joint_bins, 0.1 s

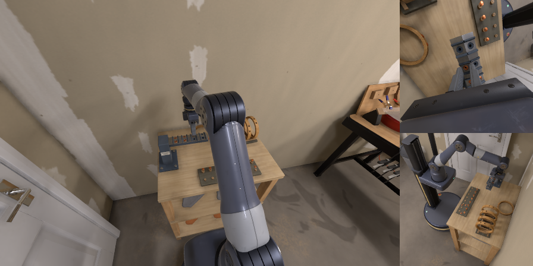R joints -8 49 51 1 92 -84, 592 77 186, -21 -1 -98, -98 -2 21, 18. Torso joints 539. Base. Head -10 43. Camera 24 140 711, 72 -12 -68, -17 -99 0

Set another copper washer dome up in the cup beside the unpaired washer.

133 120 138 129 124 129 42 128 128 128 128 128 128
